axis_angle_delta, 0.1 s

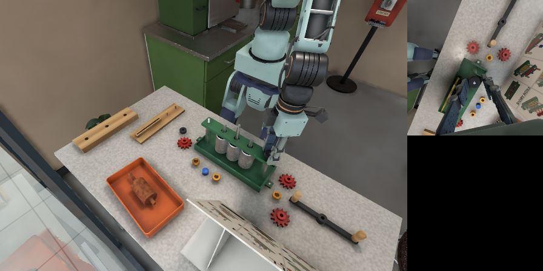R 409 215 155, 1 0 -100, 77 64 1, 40. Base. Camera 857 280 671, -55 -38 -75, -60 80 2

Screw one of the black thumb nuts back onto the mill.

position: 0.0 0.0 0.0; rotation: 0.00 0.00 1.00 28.9
